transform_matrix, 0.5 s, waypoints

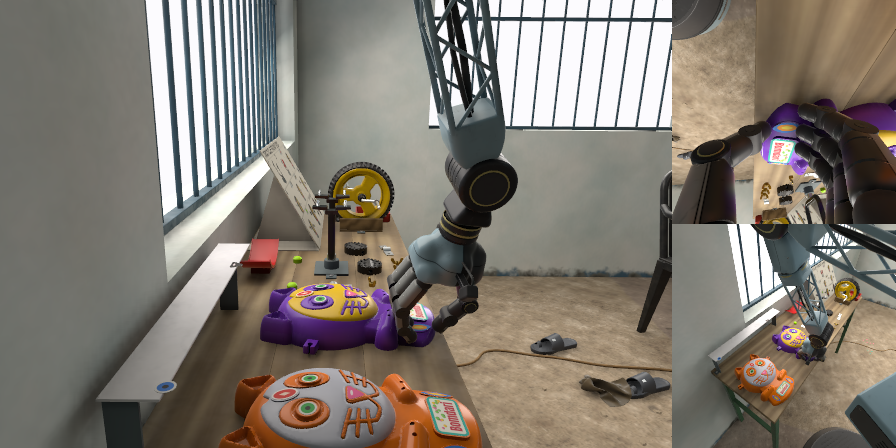R 551 -9 799, 30 -18 -94, 81 56 15, 32, tips 0 -29 176, 30 27 178, 0 26 177, -30 27 178. Camera 326 752 1168, 44 -86 -25, -89 -46 1
matrix: -0.499 0.814 0.297 0.551 0.807 0.561 -0.183 -0.009 -0.315 0.149 -0.937 0.799; gripper: 0.032; thumb: 0.000 -0.029 0.176; index: 0.030 0.027 0.178; middle: 0.000 0.026 0.177; ring: -0.030 0.027 0.178

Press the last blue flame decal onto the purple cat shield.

matrix: -0.500 0.817 0.287 0.550 0.807 0.560 -0.188 -0.009 -0.314 0.137 -0.939 0.803; gripper: 0.035; middle: 0.000 0.029 0.179
